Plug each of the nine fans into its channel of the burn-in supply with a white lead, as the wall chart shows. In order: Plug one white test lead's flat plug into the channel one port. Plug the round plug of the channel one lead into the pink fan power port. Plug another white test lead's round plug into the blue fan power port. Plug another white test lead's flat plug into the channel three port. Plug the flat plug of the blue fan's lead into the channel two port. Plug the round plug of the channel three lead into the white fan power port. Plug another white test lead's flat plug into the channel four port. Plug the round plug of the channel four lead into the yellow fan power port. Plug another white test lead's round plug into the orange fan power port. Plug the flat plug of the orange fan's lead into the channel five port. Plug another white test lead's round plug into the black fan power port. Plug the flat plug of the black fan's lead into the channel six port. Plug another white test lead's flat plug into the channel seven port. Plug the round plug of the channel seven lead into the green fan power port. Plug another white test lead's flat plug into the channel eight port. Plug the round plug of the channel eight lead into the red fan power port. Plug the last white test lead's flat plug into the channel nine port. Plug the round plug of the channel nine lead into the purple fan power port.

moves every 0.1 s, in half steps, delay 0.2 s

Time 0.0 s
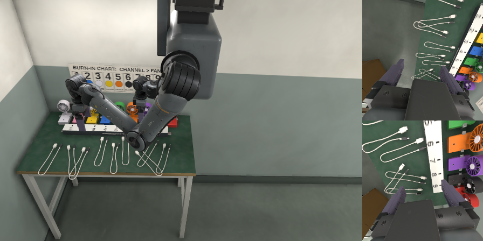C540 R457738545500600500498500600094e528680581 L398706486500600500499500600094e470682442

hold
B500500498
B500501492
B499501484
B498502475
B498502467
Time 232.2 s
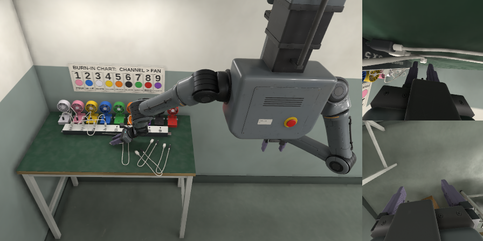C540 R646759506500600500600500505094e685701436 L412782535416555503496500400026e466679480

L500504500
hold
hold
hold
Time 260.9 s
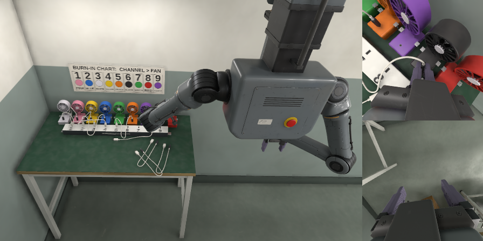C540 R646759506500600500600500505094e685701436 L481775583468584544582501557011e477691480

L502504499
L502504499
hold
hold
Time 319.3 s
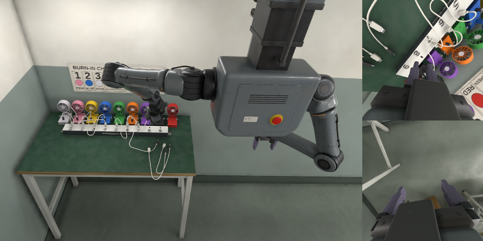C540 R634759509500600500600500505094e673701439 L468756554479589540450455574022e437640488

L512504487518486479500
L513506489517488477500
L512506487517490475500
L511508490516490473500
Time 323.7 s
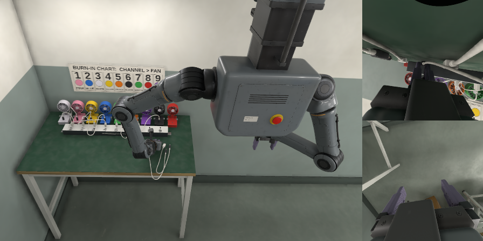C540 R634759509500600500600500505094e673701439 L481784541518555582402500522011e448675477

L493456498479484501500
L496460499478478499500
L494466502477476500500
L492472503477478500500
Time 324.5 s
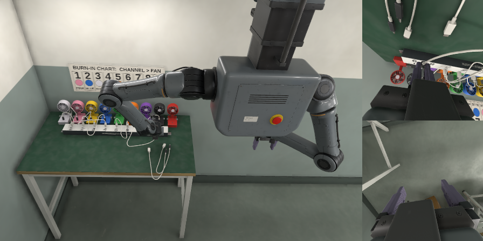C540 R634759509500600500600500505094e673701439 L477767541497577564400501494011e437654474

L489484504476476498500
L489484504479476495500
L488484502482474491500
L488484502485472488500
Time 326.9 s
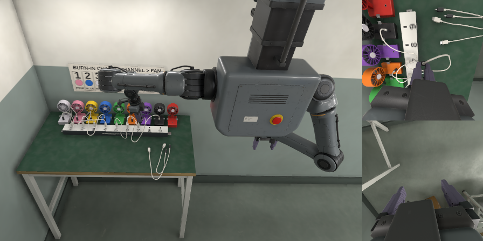C540 R634759509500600500600500505094e673701439 L453748548517598505483508402011e435641481

L482494509491474486500
L482496510494470489500
L481496511497470491500
L481496511502468493500
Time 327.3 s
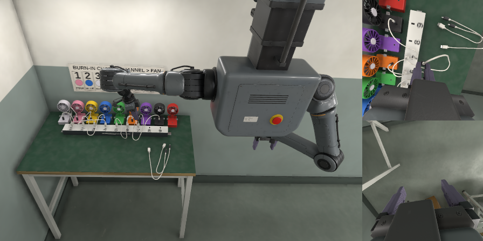C540 R634759509500600500600500505094e673701439 L449746550528596503506502400011e436642483

L482496515505468496500
L483496512503468497500
L481494513505468496500
L481496513505468496500
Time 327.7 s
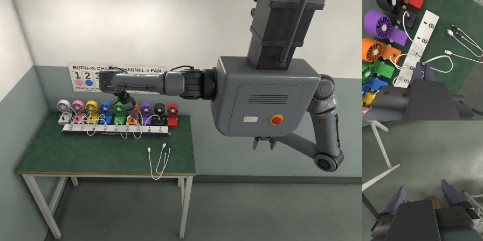C540 R634759509500600500600500505094e673701439 L445746552530595511530502405011e435642481

L481496511505466496500
L481496513505466496500
L481496513505468496500
L481496513503468497500
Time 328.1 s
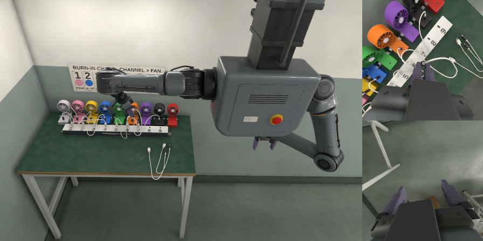C540 R634759509500600500600500505094e673701439 L440745555529593522554504416011e434641477

L479496514503468497500
L479496514505466496500
L481496513505466496500
L483498512505468496500
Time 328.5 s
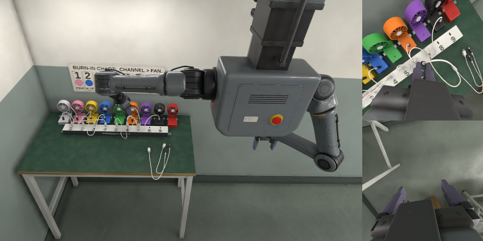C540 R634759509500600500600500505094e673701439 L437744558525592530571504429011e433641474

L482496515506468498500
L479496514506468498500
L479498514505468496500
L482500515503466497500
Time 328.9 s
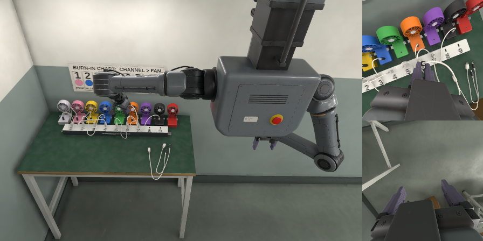C540 R634759509500600500600500505094e673701439 L432743561519590540587504450011e433640471

L482498515503466497500
L482498515505468496500
L480498516505468496500
L482498515505468496500
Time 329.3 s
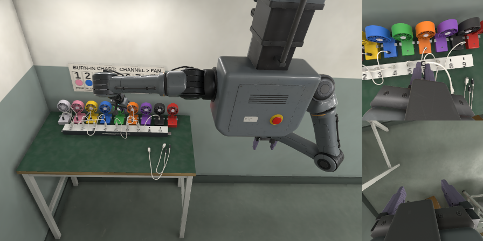C540 R634759509500600500600500505094e673701439 L428743564509588547597502477011e433640470

L483498517503468497500
L483502519502466499500
L483506519503466501500
L483510519503468501500
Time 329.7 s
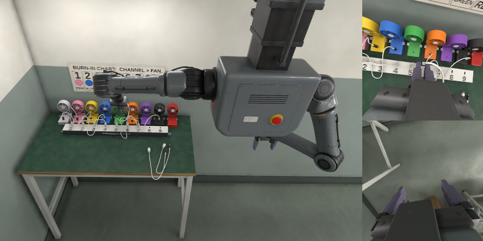C540 R634759509500600500600500505094e673701439 L423742568499587550600500502011e433641470

L482516521503468501500e507514525
L485518524503466501500
L484518527503466501500
L485522524501466502500
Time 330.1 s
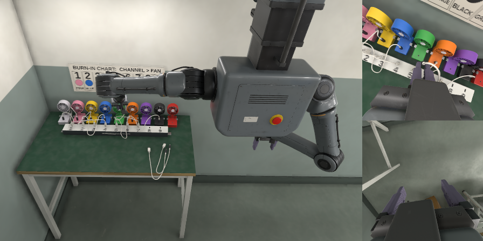C540 R634759509500600500600500505094e673701439 L420745573485585550596500528011e434644474

L485522524503468501500
L488516519503474501500
L490512514500482500500
L494506508500490500500
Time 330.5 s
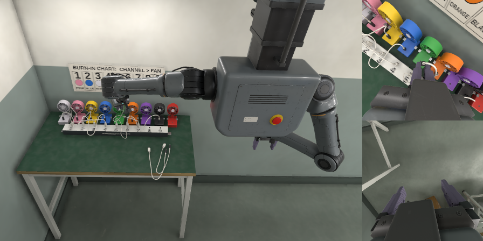C540 R634759509500600500600500505094e673701439 L417749578474585546587500549011e437650481

hold
hold
L500508500
L499518503500498500500
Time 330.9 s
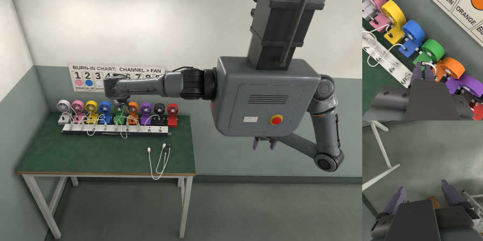C540 R634759509500600500600500505094e673701439 L416751580470584544583500556011e439652484

L499526503500494500500
L497532503500494500500
L498536505500494500500
L499538504500492500500
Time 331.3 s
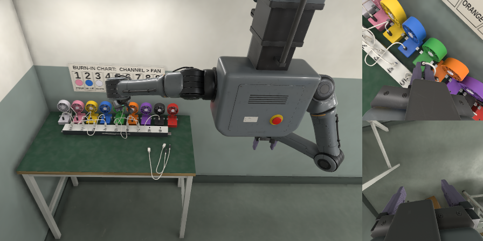C540 R634759509500600500600500505094e673701439 L415756580469585543581500558011e440654486

L499536504500492500500
L497534503500494500500
L497528503500496500500
L499520503500496500500
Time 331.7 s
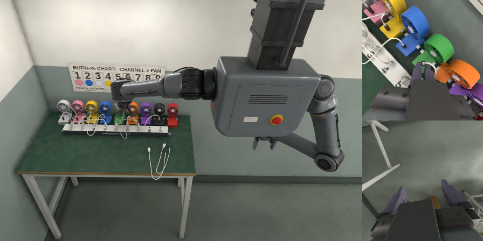C540 R634759509500600500600500505094e673701439 L415764581467585541578500563011e444660490

L500510500
hold
L500500500
hold
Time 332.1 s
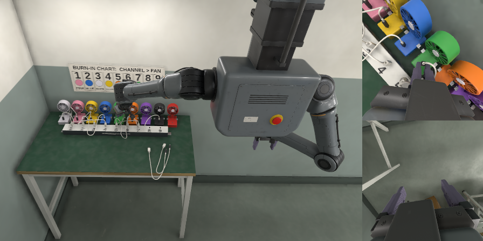C540 R634759509500600500600500505094e673701439 L414768581466585541576500565011e447663493

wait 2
L500504500
L500510500
L500516500
L500518500501500502500
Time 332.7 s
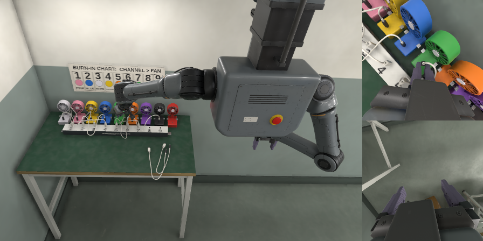C540 R634759509500600500600500505094e673701439 L414768581466585541576500564011e447664493

L500520500
L502520499
L499516498
L499512498
